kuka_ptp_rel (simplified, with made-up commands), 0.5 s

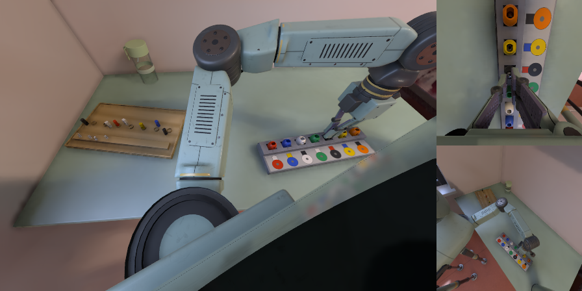R joints 27 110 80 99 68 96 -23, 313 -480 69, 0 0 -100, -96 28 0, 6. Torso joints 604. Base. Head -27 57. Camera 218 -32 429, 48 -24 -84, -45 -89 0

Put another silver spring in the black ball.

PTP_REL {A1 -0.04, A2 -0.06, A3 0.06, A4 0.05, A5 0.08, A6 -0.10, A7 0.01}
GRIP(16.7)
